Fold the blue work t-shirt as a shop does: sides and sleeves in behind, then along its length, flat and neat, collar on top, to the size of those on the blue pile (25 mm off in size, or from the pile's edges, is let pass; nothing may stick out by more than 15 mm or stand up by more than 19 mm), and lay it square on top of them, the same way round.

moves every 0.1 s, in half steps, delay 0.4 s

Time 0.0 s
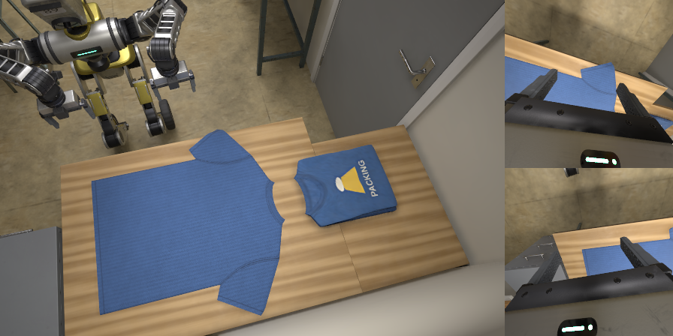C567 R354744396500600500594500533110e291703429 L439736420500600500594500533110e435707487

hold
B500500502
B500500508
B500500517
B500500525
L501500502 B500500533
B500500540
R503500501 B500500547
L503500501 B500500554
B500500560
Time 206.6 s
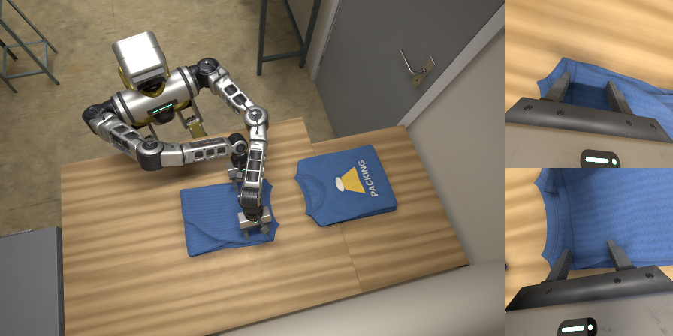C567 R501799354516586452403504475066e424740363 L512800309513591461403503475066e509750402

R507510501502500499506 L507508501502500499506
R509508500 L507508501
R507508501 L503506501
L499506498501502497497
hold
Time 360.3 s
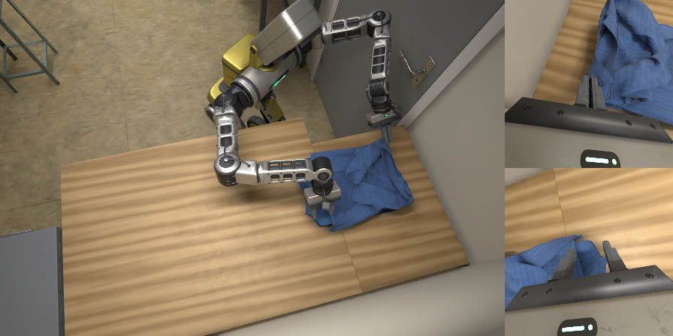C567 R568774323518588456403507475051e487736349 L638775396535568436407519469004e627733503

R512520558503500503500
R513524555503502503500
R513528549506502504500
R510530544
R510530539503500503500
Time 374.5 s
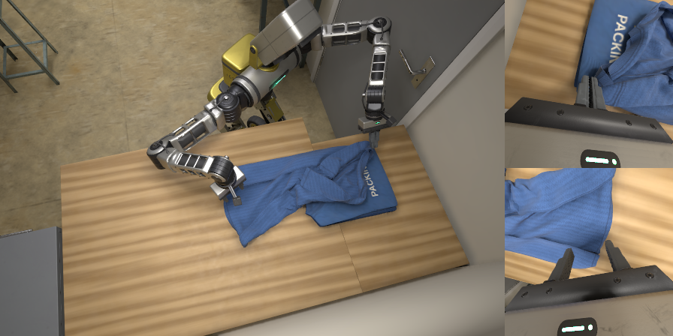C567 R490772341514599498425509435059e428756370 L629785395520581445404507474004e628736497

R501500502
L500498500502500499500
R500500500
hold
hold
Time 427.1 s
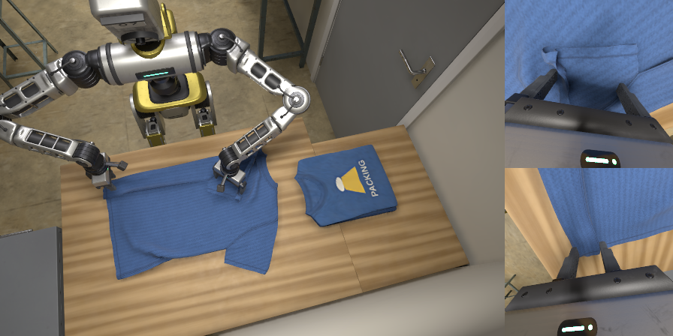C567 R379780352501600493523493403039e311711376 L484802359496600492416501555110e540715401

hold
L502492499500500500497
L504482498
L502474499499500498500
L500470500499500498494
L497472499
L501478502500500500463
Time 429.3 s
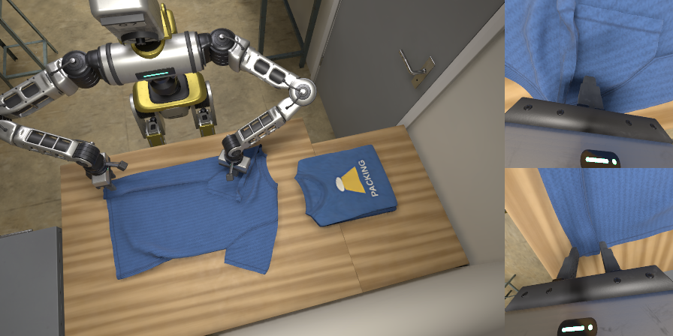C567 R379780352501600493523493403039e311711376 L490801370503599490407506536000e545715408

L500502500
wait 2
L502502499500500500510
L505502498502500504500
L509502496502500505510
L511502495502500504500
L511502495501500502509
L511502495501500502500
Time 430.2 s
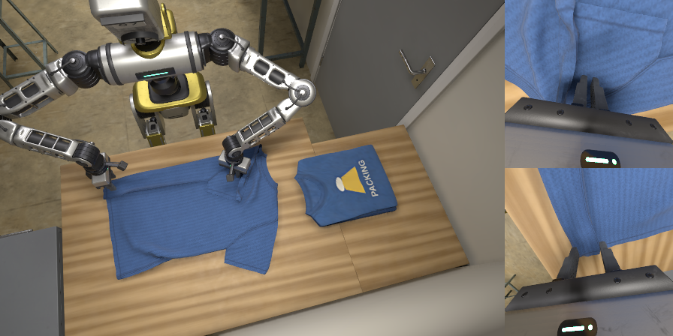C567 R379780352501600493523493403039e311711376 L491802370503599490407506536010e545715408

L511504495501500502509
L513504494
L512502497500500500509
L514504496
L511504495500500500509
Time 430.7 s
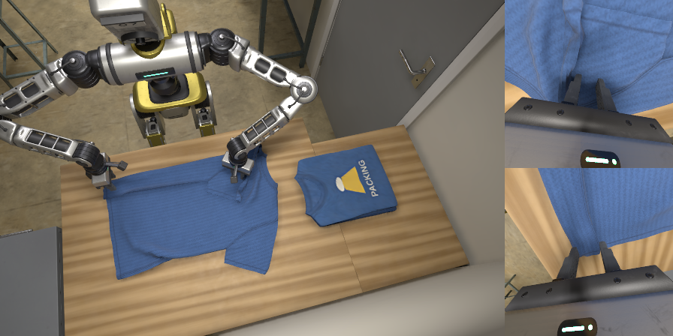C567 R379780352501600493523493403039e311711376 L493802369499600492407502536037e546714410

L513504494
L512504497500500500509
L514504496
L512504497500500500509
L514504496
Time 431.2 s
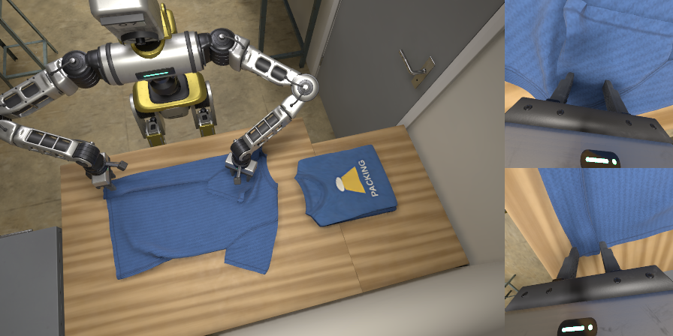C567 R379780352501600493523493403039e311711376 L495802368498600492407501537055e547714412

L513504494499498498510
L513504494
L512506497500500500508
L514506496
L514504496499500498509
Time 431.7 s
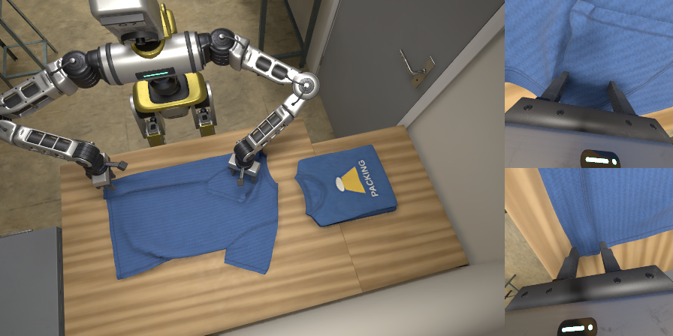C567 R379780352501600493523493403039e311711376 L499802366498600492407501536083e548713413

L515504495
L512504497
hold
hold
hold
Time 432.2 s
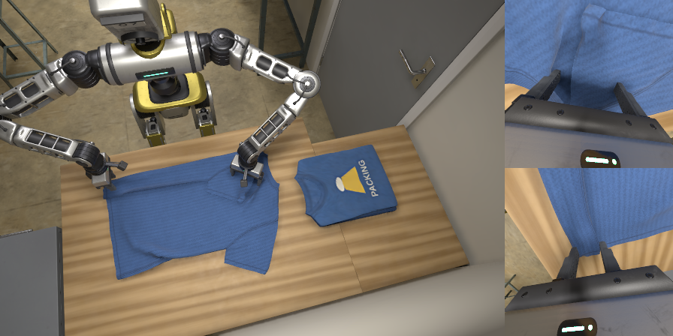C567 R379780352501600493523493403039e311711376 L501802365497600492407500536100e548713414

L502492499500500500500
L504482498499500498500
L502472499
L500466500499500498497
L502466505
L507466516502498499491
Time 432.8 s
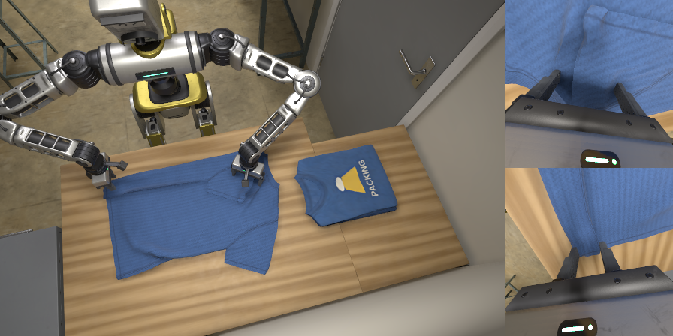C567 R379780352501600493523493403039e311711376 L502801365497600492407500536100e548713415

L514466537504496498500
L523468558504494498489
L528474573504492498500
L531478580505492496492
L528482575505492496500
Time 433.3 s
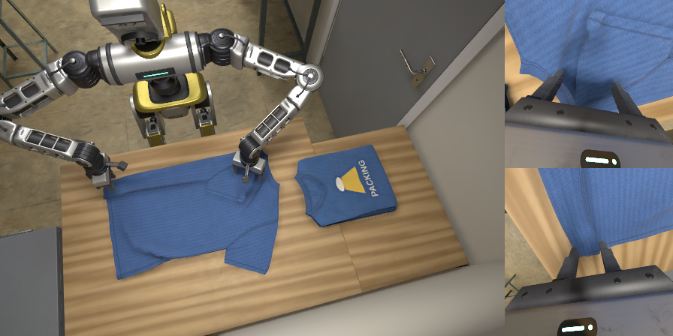C567 R379780352501600493523493403039e311711376 L503792367498600492407501536089e550709419

L524486564504494498500
L514494537
L506500513502498499500
hold
hold
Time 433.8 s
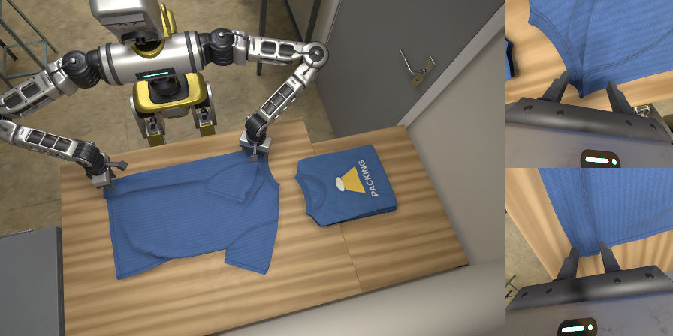C567 R379780352501600493523493403039e311711376 L510785387501600495404503529070e555707444

L495502502502488499484
L486504504503476501464
L482506504503468501500
L480510504502466499460
L478514505502464499460
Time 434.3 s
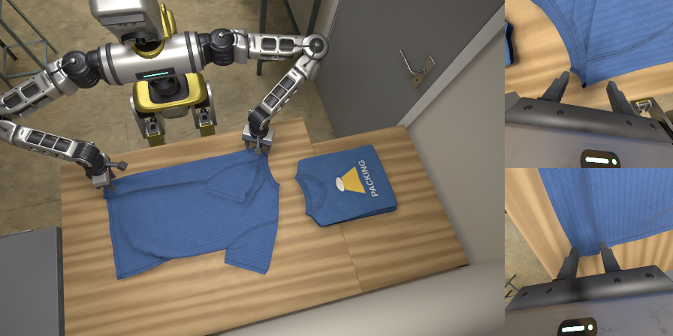C567 R379780352501600493523493403039e311711376 L511785391502600497404503527070e554707445

L480518504502466499460e498504470
L485522505502470499469e499500472
L486526504502476499472
L492528501502484499500
L496530502
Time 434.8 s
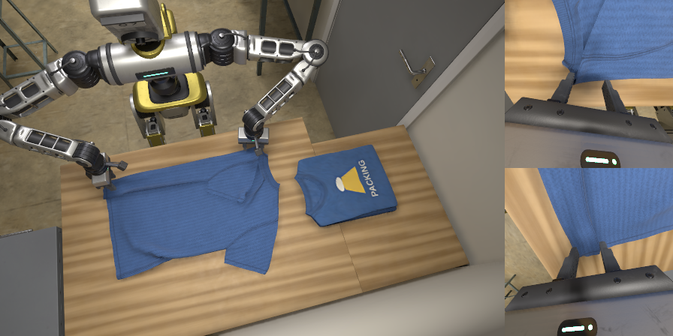C567 R379780352501600493523493403039e311711376 L507787392503600499400503499038e554708440

L498530501500498500500
L498532501
L500530500
L501526502
L501514502
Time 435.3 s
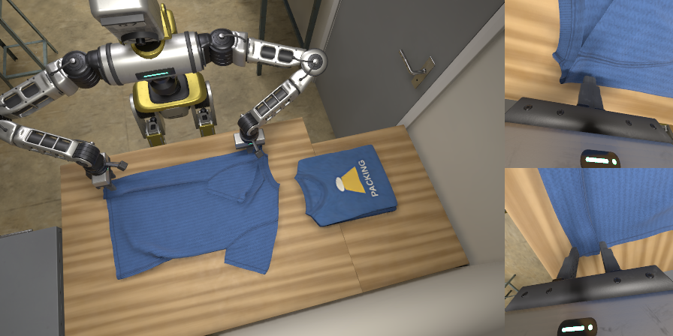C567 R379780352501600493523493403039e311711376 L504795393503600501402504480000e553711432

L500504500
hold
hold
hold
L500502500
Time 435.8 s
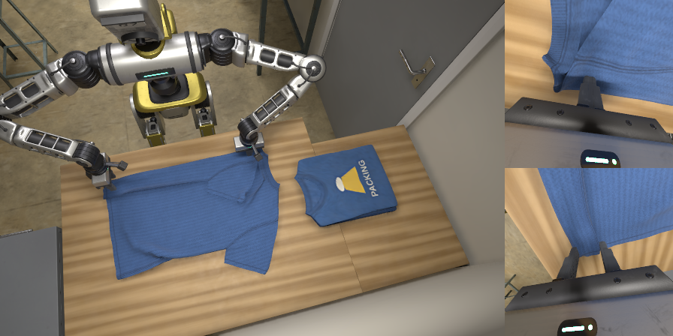C567 R379780352501600493523493403039e311711376 L504801393503600501402503480000e553713431

hold
L500502500
L501502502500500500510
L505502502499500503500
L509502500500500504508
L512502501
L512500501499500503509
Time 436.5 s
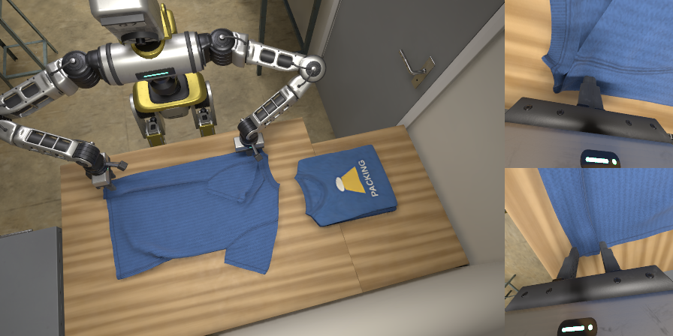C567 R379780352501600493523493403039e311711376 L504801393503600501402504480010e553713431

L510500502
L510504502500500500510
L510504502
L512504503500500500509
L512504503
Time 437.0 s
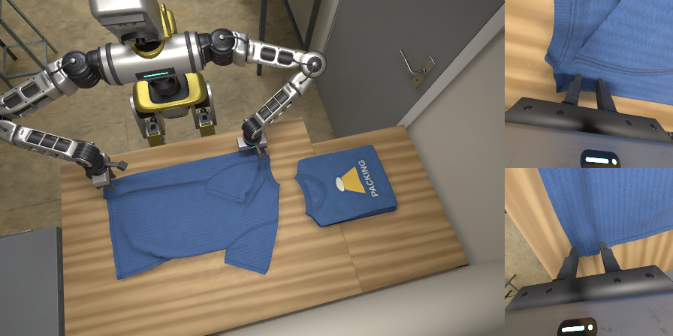C567 R379780352501600493523493403039e311711376 L506801393500600500402500480027e554712435

L512504503500498500509
L512504503
L512504503500500500510
L514504503
L514504503502500499509
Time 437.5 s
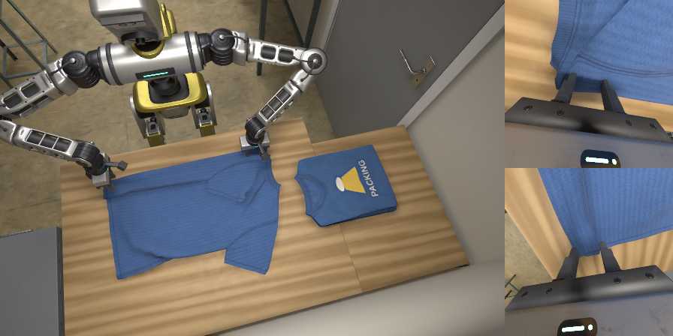C567 R379780352501600493523493403039e311711376 L509802394500600500402500480055e554711437

L514506503
L512504503500500500509
L512504503
L512506503501500497509
L512504503501500497500
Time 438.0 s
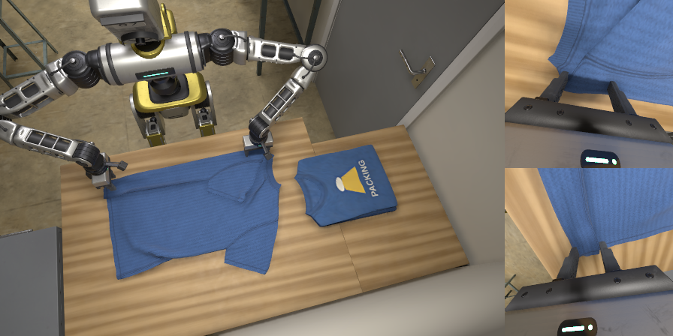C567 R379780352501600493523493403039e311711376 L511802394499600501402500480074e554711440

L512504503501500497497
hold
hold
L505506502
hold
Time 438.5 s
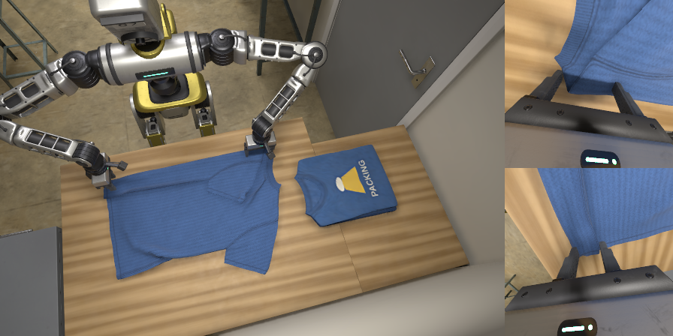C567 R379780352501600493523493403039e311711376 L514802395499600500402499480090e554710443

hold
R501500497 L505498502501500497503
R502500495 L505490502
R504498494 L503484501
R503498492499498498500 L500480500
R502500490 L497480499
R501500488 L499478498
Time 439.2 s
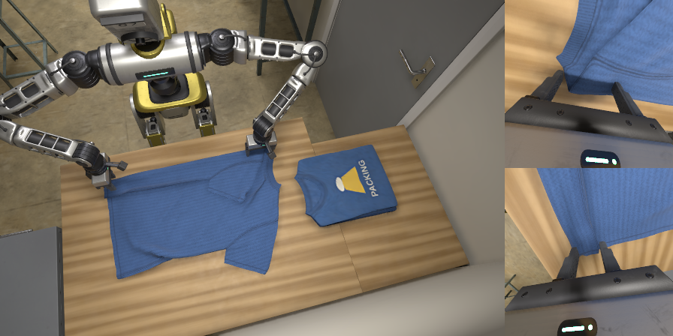C567 R379780352501600493523493403039e311711376 L515802395499600500402499480093e554710444

R503500486 L500478500
R504500483 L500478500
R505500482 L500478496
R506500480502500499503 L500478489498500501496
R505500476 L499478478497500499500
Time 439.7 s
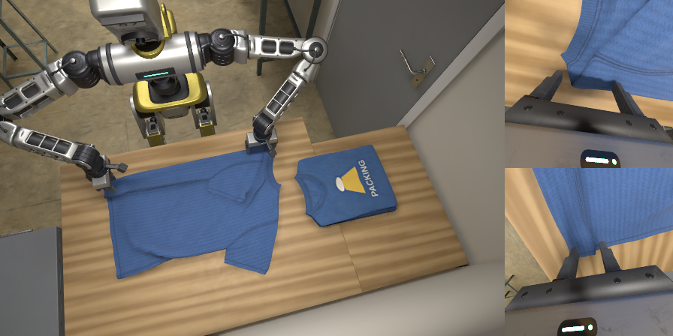C567 R380780349502600493524493403039e312711375 L515796395500600500402500480093e554709447

R505500472 L500478465495500498496
R506500469498500501500 L499478448492502497500
R507500466498500501504 L501476436490502498495
R507500462 L500476426488502497500
R508500457 L501478417487502495495e498490444
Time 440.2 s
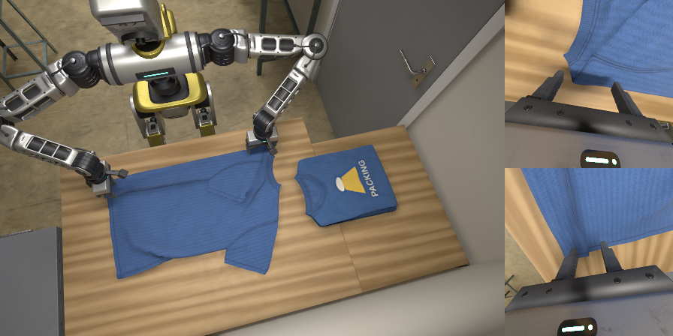C567 R381780343502600494524493403042e314712372 L515790392500600499402500480085e554708446

R509500455497500499500 L501482412487502495500
R509500455497500499504 L500484410485504496496
R508500457 L498488411485504496500
R508500457 L500490415487504495497
R509500455 L501494421488504497500
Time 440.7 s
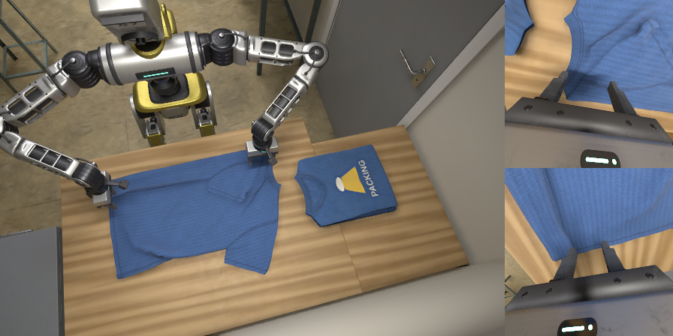C567 R383780334502600493524493403046e318712368 L515784375503599490402501482075e554707435

R509500455497500499500 L499498428488504497497
R508500457 L498500431488504497500e483500457
R508500457497500499503 L498500431488504497500e485496461
R509500457e524500481 L499502433487504499500
R509500455e526496480 L500500435488506499496
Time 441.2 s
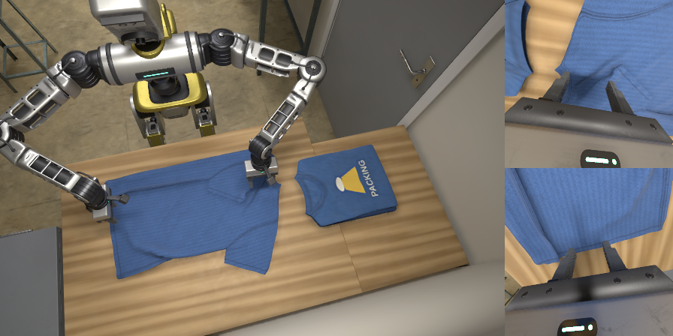C567 R385780322502600492524492403050e323713363 L515781351507597477401503485068e551707420

R509498455497500499500 L501498436488506499500
R508500459 L498500440488506499500
R507500460498500501500 L496500441488506499500
R507500460496500502500 L499500442488506499497
R507500462 L500500445488506499500
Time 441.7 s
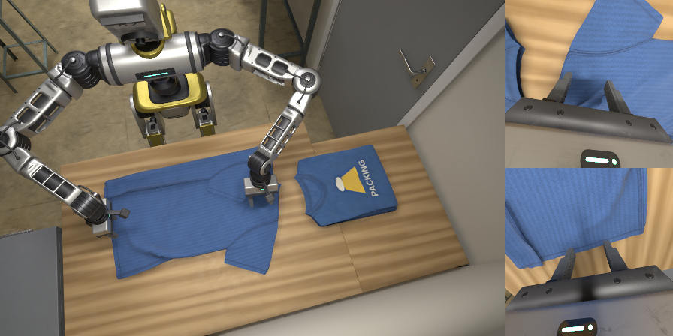C567 R388780309503600491524490403053e331713357 L515781331507594465401504489061e545707408

R508500464497500499500 L499500448488506499500
R506500465 L498500451491506500500
R507500466497500499500 L498500455491506500500
R506500469 L498500460491506500500
R505500472 L498500461493504499497
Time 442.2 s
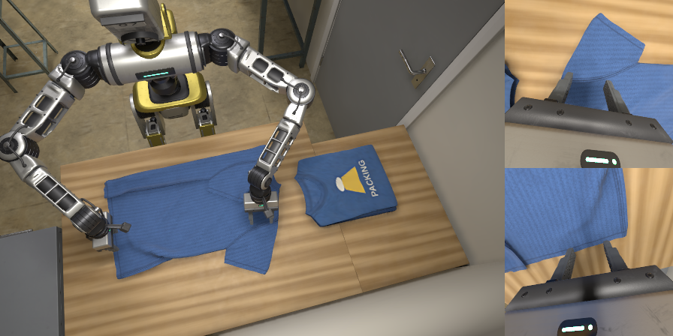C567 R390780298503599489524488404053e337713353 L514781315506589456400504495058e540710400

R506500473 L499500463493504499500
R506500478497500499500 L500500470493504499500
R503500488 L499500483
hold
hold
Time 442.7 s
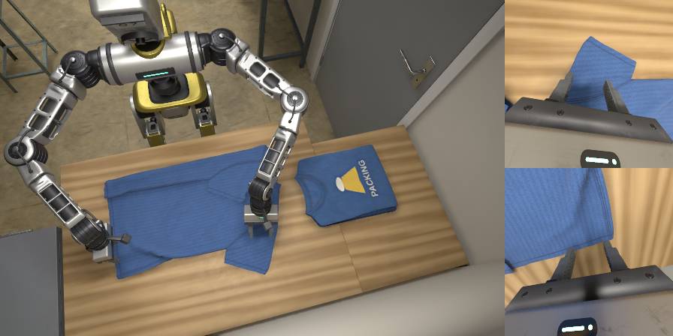C567 R392780290504599488524487404053e343714350 L514781304505586450400505499055e537712396

hold
R500498500
hold
Re500502500 L500498500e503500501
Re499506498 Le503502501
Re497510499 Le503506503
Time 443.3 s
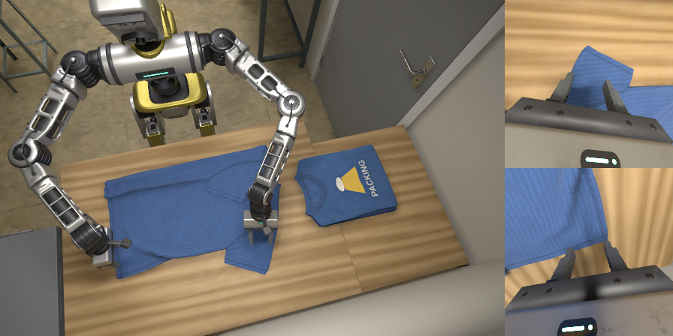C567 R392780287504599486524486404053e345714350 L514781300504585447400505500055e535713394

Re497510499 Le504510505
Re497512499 Le504512505
Re498516501 Le506514504
R499498498e498518501 Le506516504
Re498518501 Le506518504
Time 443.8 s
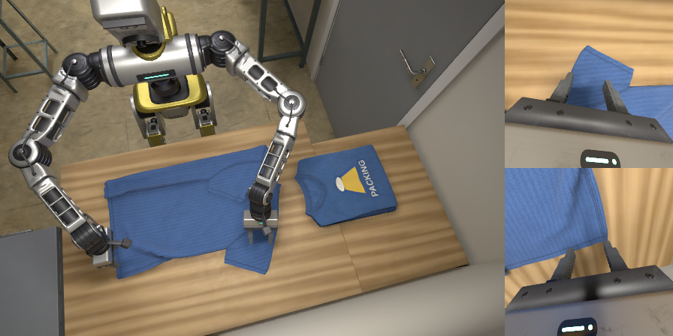C567 R392780287504599486524486404053e345716349 L514781300504585447400505500055e535714394

Re498520501 Le506520504
R500498500e498522501 Le506522504
Re497522499 Le503524503
Re500524500 Le502522504
Re502526499 Le502524504
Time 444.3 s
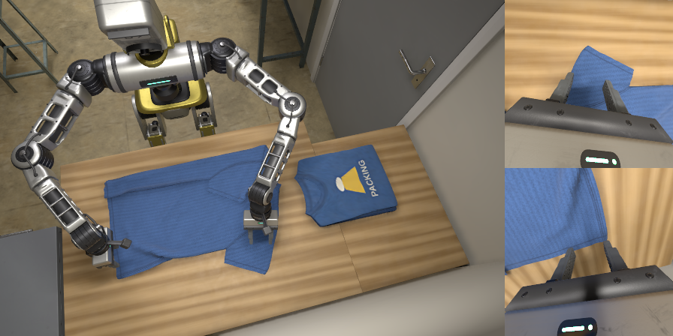C567 R392780287504599486524486404053e344720349 L514781300504585447400505500055e536718395

Re502526499 Le502526504
Re502526499 Le502526504
Re504524498 Le502526504
Re504522498 Le499522503
Re504524500 Le501524502
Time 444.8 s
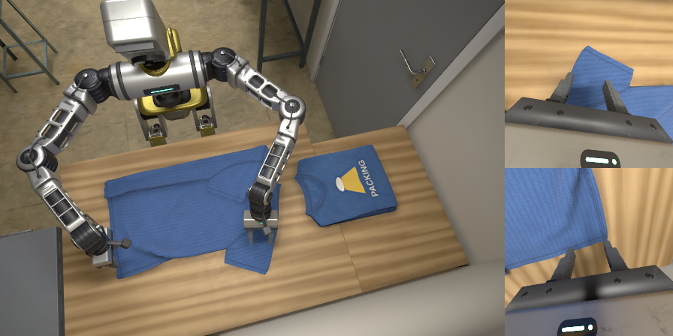C567 R392780287504599486524486404053e343726349 L514781300504585447400505500055e537724396

Re504522500 Le501524502
Re504520500 Le499522503
Re506522499 Le499524503
R500502500e506524499 Le498526501
Re506522499 Le498524501
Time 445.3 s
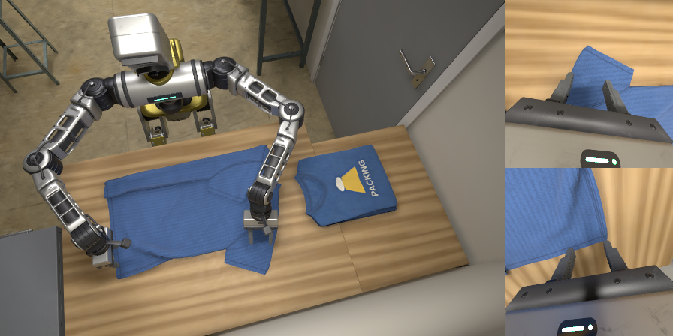C567 R392780287504599486524486404053e344734349 L514781300504585447400505501055e537732396

Re506520499 Le498520501
Re506518499 Le498520501
Re506516499 L500502500e498518501
R500502500e506512499 Le498514501
Re504510500 Le498510501
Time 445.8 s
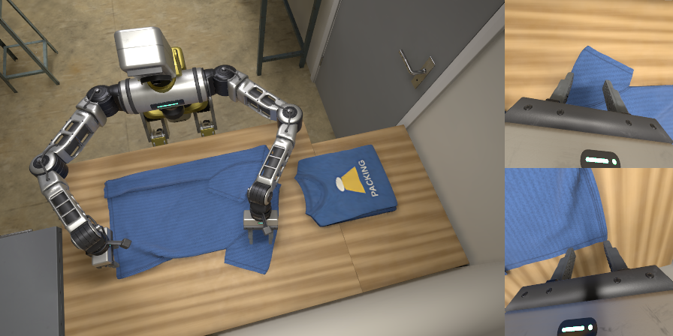C567 R392780287504599486524486404053e345739349 L514781300504585447400505501055e537738397

Re503508501 Le498508501
hold
hold
hold
hold
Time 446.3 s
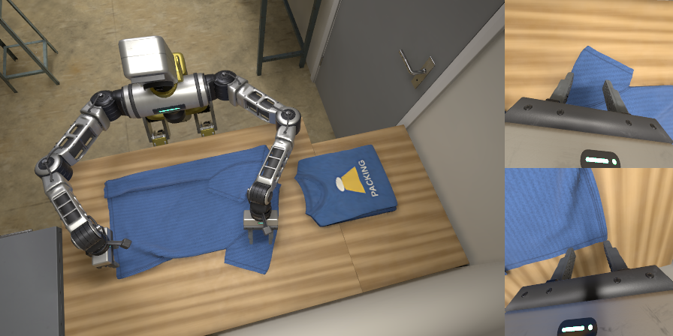C567 R392780287504599486524486404053e347743349 L514781300504585447400505500055e536742396

B501500500
B509500502
B520500505
R501504497 B526500506
B520500504
hold
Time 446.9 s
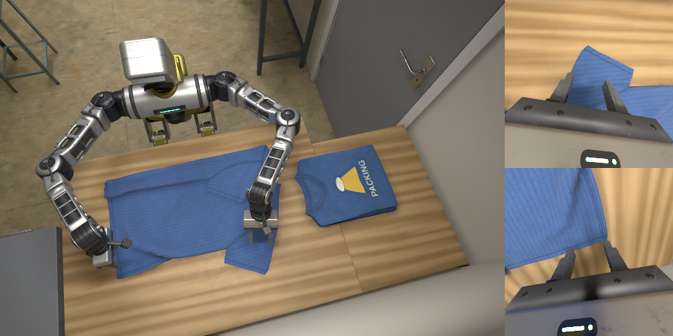C567 R392780287504599486524486404053e347743349 L514781300504585447400505500055e536742396

hold
hold
hold
hold
hold
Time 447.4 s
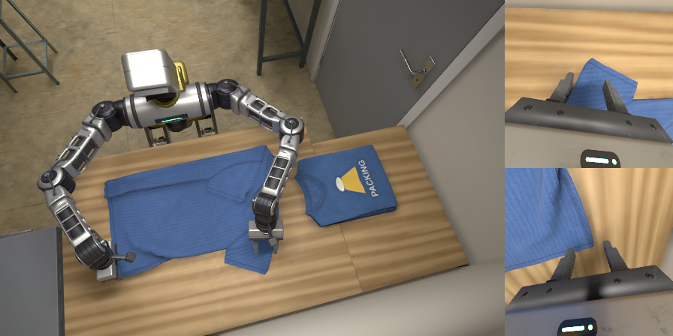C567 R397780277504599487525486404053e350743339 L518781292505585447400505499055e539742389

L498500496502490499500
R499502498503500501500 L499500494504480500500
R497502497504500500500 L498500490504476500500
R498502496504500500500 L498502490504472500497
R498502496503500501500 L498502490504470498497
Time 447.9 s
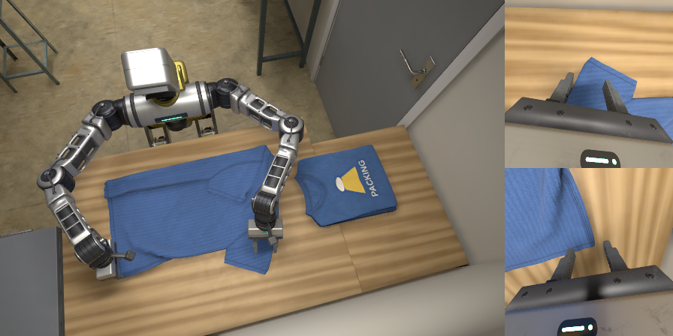C567 R397780278504599486525486404053e350743340 L518781292505585447400505498055e539742389

R497504497503502503497 L498502490502468499500
R497504497505502502500 L498502490501466497500
R498506496505500502500 L498504490501466497500
R497506497505500502500 L497504488498466496500
R497506497 L497504488498466496500
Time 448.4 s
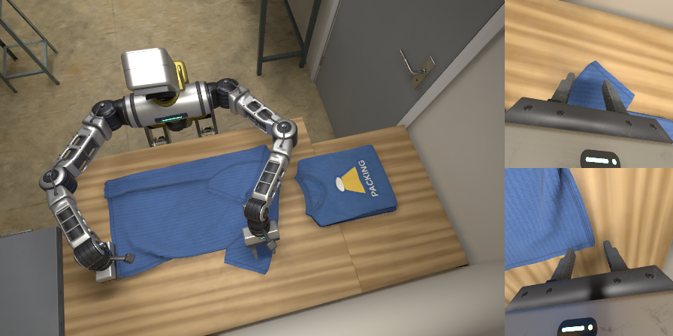C567 R396781277503599490525489404051e352743339 L517782290518587454404506473052e533740383

R498508496504500500500 L497506488496464495500
R498510495505500502497 L497508488496464495497
R498510495505500502500 L497508488496466495500
R497510497504500500500 L497508488493468494500
R497512499504502500500 L498508490492470492500
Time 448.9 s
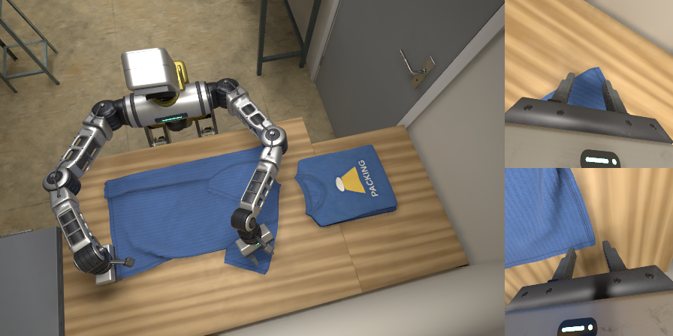C567 R395782276502600494525494403050e355744338 L516782287535586462418508444052e524739376

R497512497 L500510489492472492500
R498512496503500501500 L498510490492474492500
R498512496503500503497 L499512492493476494500
R499514498503500503500 L499512492493478494500
R499514498503500501500 L499512492493480494500
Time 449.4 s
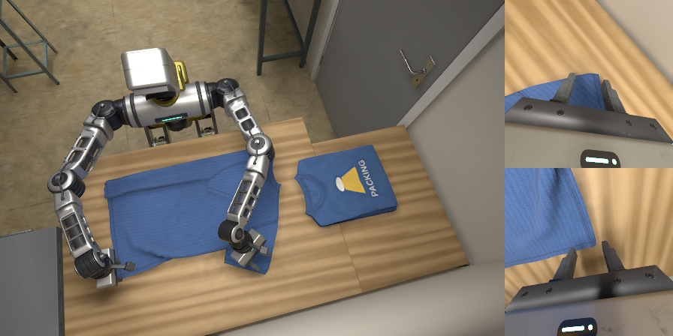C567 R395785275501600499524499403047e358745337 L516784284550581470440508421049e512741369

R497514499 L498512495493484494500
R497514499502500499500 L498512496494488496500
R499514498 L498512496497492497500
R499516498 L498512496497494497497
R500514500501500502500 L499512498497496499497
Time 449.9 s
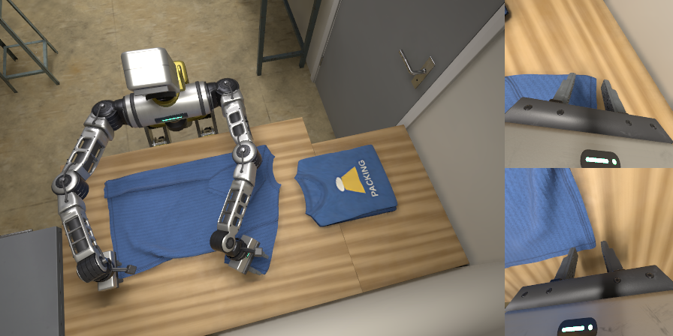C567 R394789275500600502524502403044e361746336 L515788281561576477460504409049e500746364

R500514500 L502512499
R500516500 L502514499
R500516500 L500516500
R500516500 L500516500
R500516500 L500516500
